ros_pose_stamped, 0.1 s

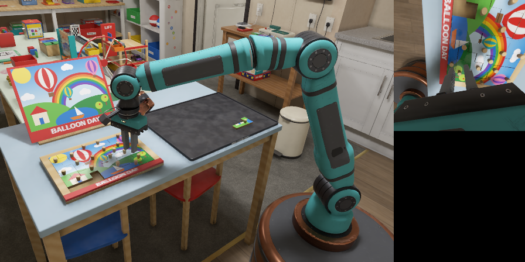R 206 776 860, 0 0 -100, 71 70 0, 22. Camera -649 838 1422, 82 -28 -50, -29 -96 6
pose: {position: {x: 0.2059, y: 0.7757, z: 0.8598}, orientation: {x: -0.386, y: -0.922, z: -0.001, w: 0.003}}
gripper: {position: 0.0216}

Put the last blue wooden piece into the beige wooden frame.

pose: {position: {x: 0.2384, y: 0.6882, z: 0.8574}, orientation: {x: -0.292, y: -0.956, z: 0.002, w: -0.001}}
